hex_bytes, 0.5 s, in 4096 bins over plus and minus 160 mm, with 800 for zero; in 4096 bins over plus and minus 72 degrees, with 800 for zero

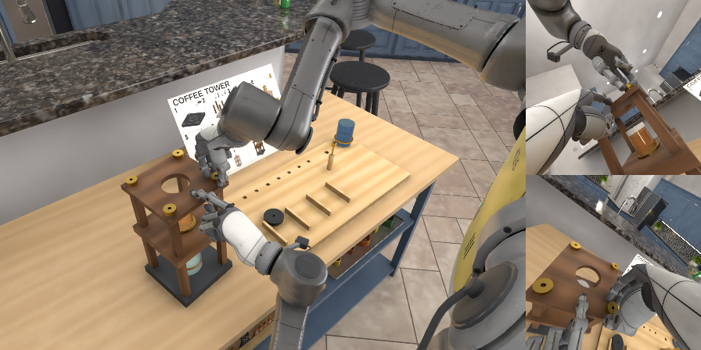R -87 513 594, 1 100 0, -56 0 83, 25, tips 15 30 134, 26 71 136, 6 72 135, -11 44 61. L -105 585 524, -75 49 44, 43 87 -24, 0, tips 27 -85 102, 31 -119 131, 5 -44 70, -11 -40 63. Base. Camera 836, 2 65 76, 100 -2 0

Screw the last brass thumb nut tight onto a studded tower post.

7F28277F17FF7F6187D2B80D8617FF7F37B080080A7CE80E801800868809800801800800800FFF8008008007F4803815800800800800800800800800800
